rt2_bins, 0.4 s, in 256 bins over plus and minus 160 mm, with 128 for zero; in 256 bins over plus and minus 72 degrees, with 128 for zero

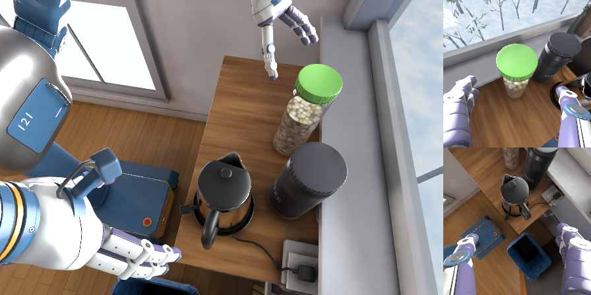R 548 -206 396, 24 26 -94, 80 -60 4, 126, tips 0 -75 146, 12 74 147, -12 74 147. L 751 212 334, 60 -35 -72, -50 -86 0, 126, tips 0 75 145, 12 -74 147, -12 -74 147. Camera 676 -246 722, -8 45 -89, 98 19 0

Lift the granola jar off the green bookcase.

0 128 128 128 128 128 128 0 128 128 128 128 128 128 128 128 128 137 124 120 128 128 128 6 128 124 128 128 132 128 128 132 128
